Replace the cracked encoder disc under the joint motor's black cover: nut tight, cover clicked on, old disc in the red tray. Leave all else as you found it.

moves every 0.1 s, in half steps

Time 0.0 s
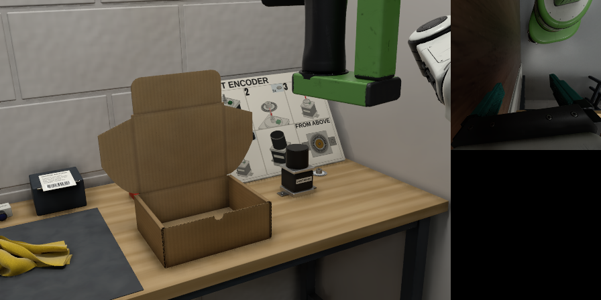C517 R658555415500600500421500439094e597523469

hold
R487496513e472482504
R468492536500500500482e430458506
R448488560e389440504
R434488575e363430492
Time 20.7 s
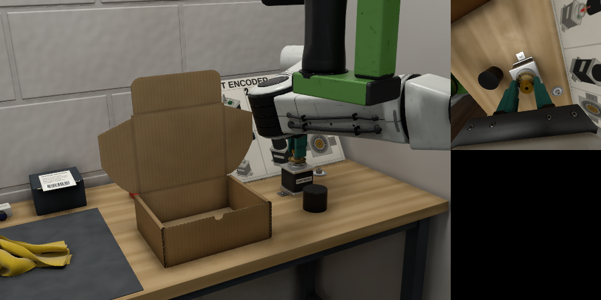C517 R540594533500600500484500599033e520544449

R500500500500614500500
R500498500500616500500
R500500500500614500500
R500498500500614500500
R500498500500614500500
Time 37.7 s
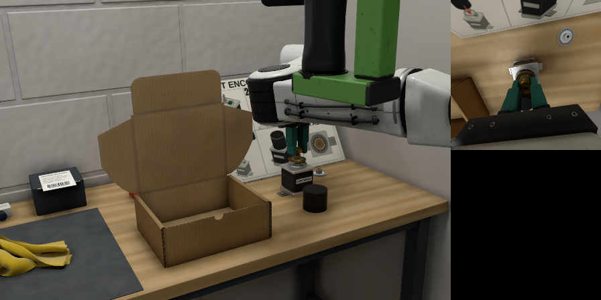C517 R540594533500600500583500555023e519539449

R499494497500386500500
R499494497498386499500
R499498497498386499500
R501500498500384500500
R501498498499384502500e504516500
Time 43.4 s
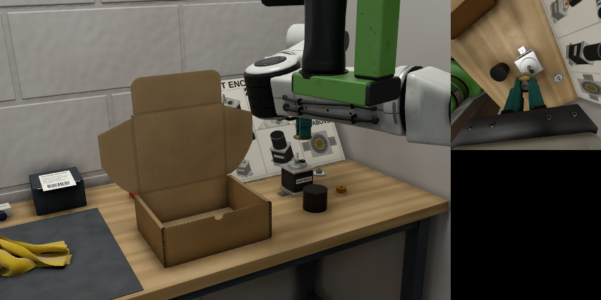C517 R545579529500600501489499599016e518535449

R541412457498516499500
R542414456498516499500e484418480
R543412458498518499500e491398480
R541412457498518499500e497408482
R544414457498516499500e501420479
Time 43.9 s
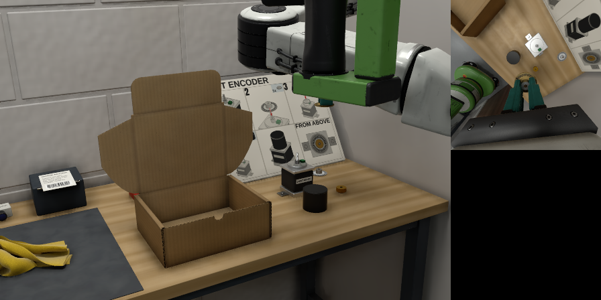C517 R555557518500600500505500600016e515513444

R544412457500516500500e506420480
R544410457500518500500e509428482
R543412458498518499500
R543414458498516499500
R541418462498516499500
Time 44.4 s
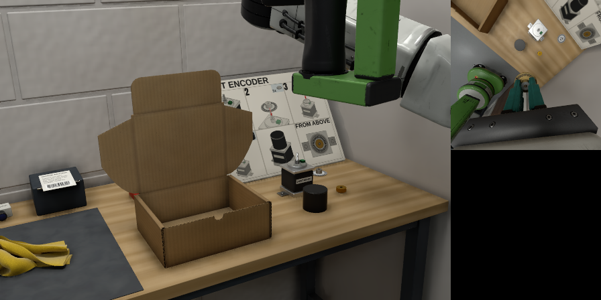C517 R567534507500600500519500598016e517496439

R533434466500512500500
R524452477500508500500
R513474487
R505490496498502499500
hold
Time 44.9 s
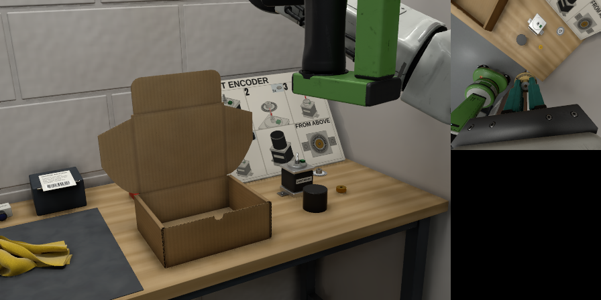C517 R571525503500600500525500597016e519490438

hold
hold
hold
B503502500
B507505500
B510508500
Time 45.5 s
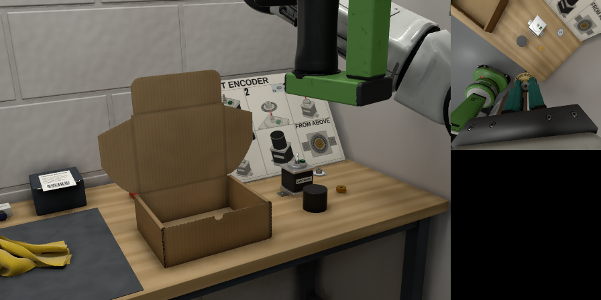C517 R568525503500600500525500597016e518490438

B513510500
B516513500
B519515500
B522517500
B525520500
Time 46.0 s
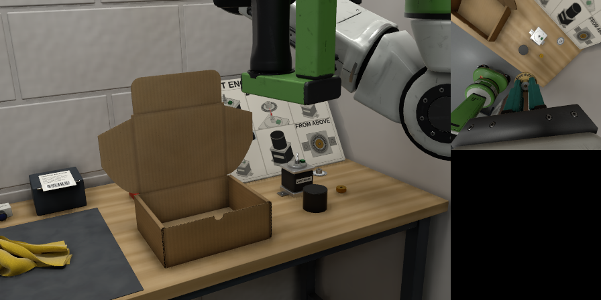C517 R556525507500600500525500597016e506490441

B527522500
B529524500
B532525500
B534527500
B536528500
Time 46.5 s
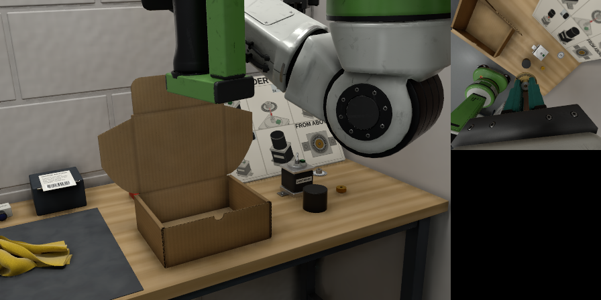C517 R534525512500600500525500597016e485490446

B537529500
B538530500
B540531500
B540532500
B540532500
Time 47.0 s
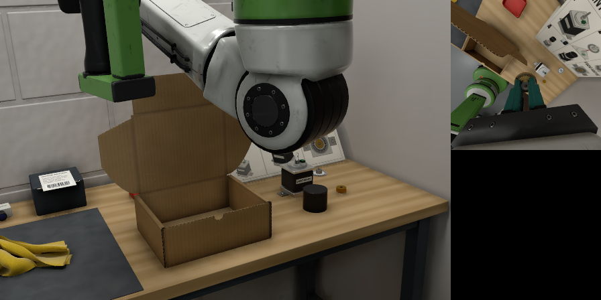C517 R507526518500600500525500597016e459490453

B541532500
B541532500
B540532500
B539531500
B538530500
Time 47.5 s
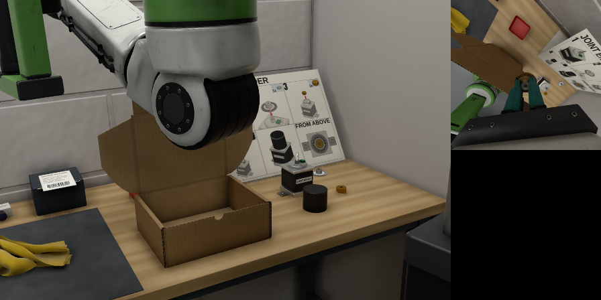C517 R480525525500600500525500597016e431490460

B536529500
B535528499
B533526500
B531524500
B529523500
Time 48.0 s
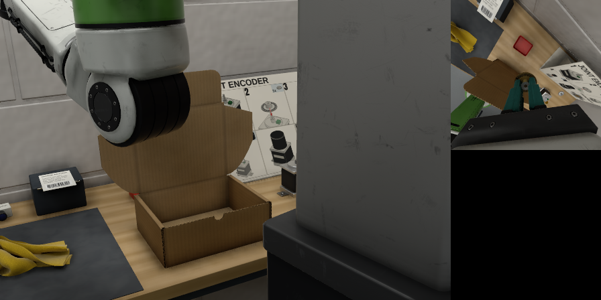C517 R457525531500600500525500597016e408490466

B527521500
B524519500
B521517500
B518514500
B515512500
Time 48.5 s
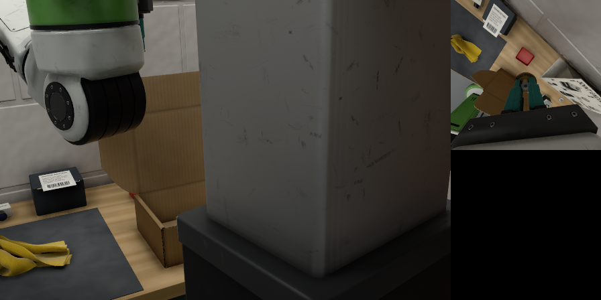C517 R442526535500600500525500597016e392490470

B512509500
B508507500
B505504500
hold
hold
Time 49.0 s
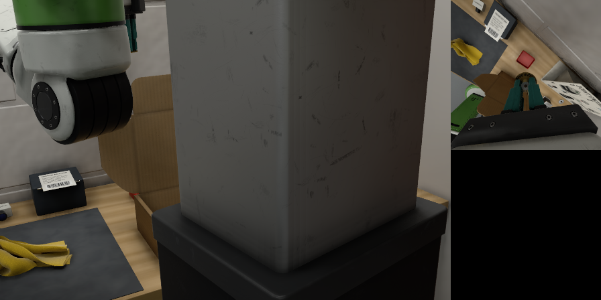C517 R439526536500600500525500597016e387490471

hold
hold
hold
R500502500
R501520498
R504542498
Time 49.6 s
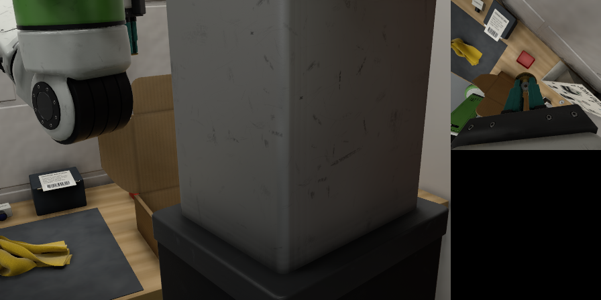C517 R439528536500600500525500597016e387491471

R507566497
R508584495
R509602494
R510610495e480560509
R510612495e484564511
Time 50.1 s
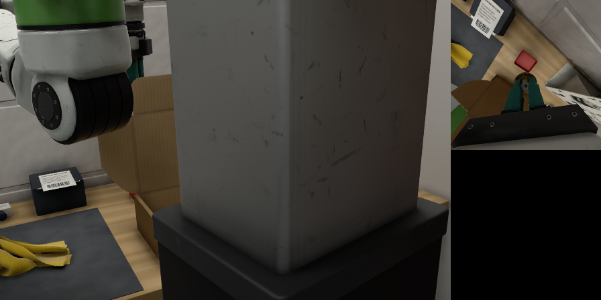C517 R441553535500600499525501597016e382502473

R510612495e484562507
R511612493e489560507
R510614495e492564509
R510614495
R510612495
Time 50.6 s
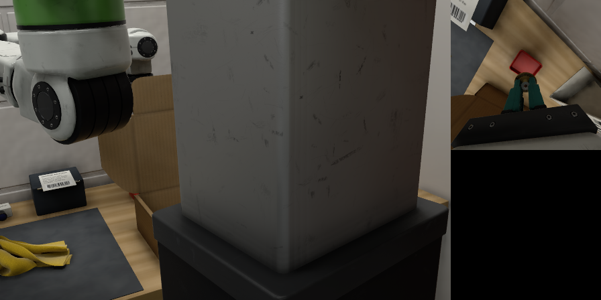C517 R444584533500600499525501597016e380518475

R509612494
R509606494
R506588494
R504564498
R502534501
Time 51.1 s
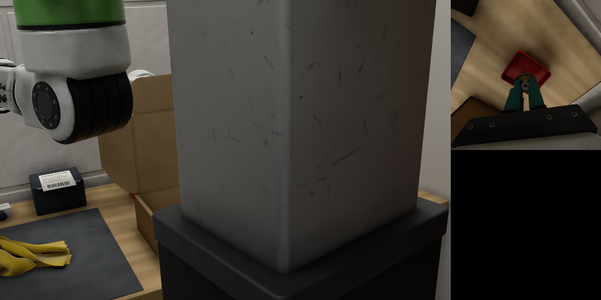C517 R445607532500600499525501597016e381532477

R500510500502500501500
hold
hold
hold
R500526500
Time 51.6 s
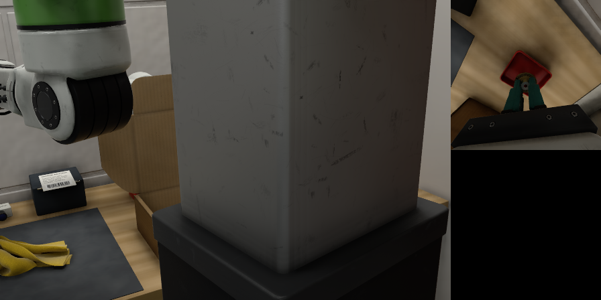C517 R445607532500600500525500597016e381533477

R500552500
R502558501
R500544500500500500514
R501524498
R500506500
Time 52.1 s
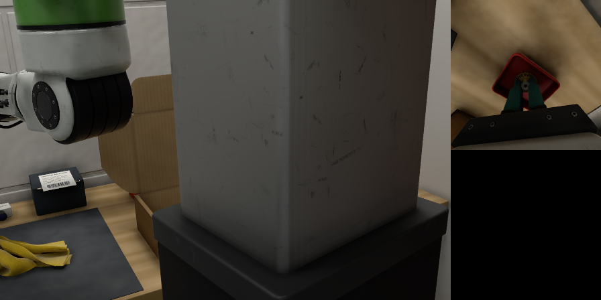C517 R445618532500600500525500597016e382540477

hold
hold
hold
hold
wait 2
R500472500
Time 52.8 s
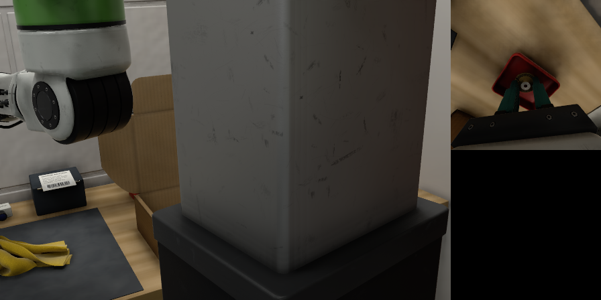C517 R445618532500600500525500597030e382540477

R502444501500500500505
R508418505
R515406510500498500500
R522398514
R524398515500498500500
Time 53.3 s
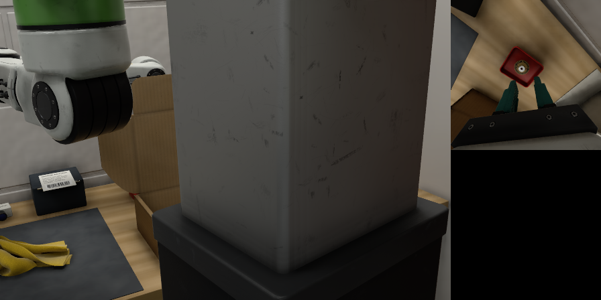C517 R449595534500600500524500597035e383528479

R525398516
R526398519500498500500
R527398517
R525398516500498500500
R525398516e529450511
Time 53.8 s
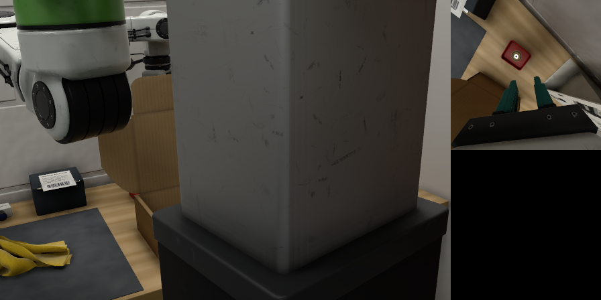C517 R455568539500600501522499597035e389512482

R525400516498498499500e534454514
R524402518e536454513
R523406517500498500500
R520422513
R514444509
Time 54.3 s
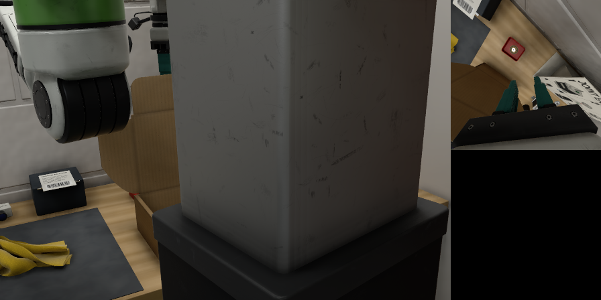C517 R461545543500600500521500598035e398500485

R507470504
hold
hold
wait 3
R500502500
hold
